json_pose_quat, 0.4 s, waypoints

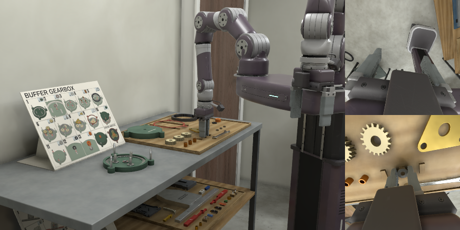R 107 -465 26, 0 0 -100, -81 -58 0, 25. L 247 340 274, 0 0 -100, 0 -100 0, 94. Base. Camera 980 1118 483, -40 -89 -20, -91 41 1
{"right": {"position": [0.107, -0.465, 0.026], "rotation": [0.000, -0.890, 0.456, 0.003], "gripper": 0.025}, "left": {"position": [0.247, 0.340, 0.274], "rotation": [0.001, -1.000, 0.000, 0.000], "gripper": 0.094}, "base": [0.000, 0.000, 0.000]}

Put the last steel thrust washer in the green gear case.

{"right": {"position": [0.107, -0.465, 0.041], "gripper": 0.000}}
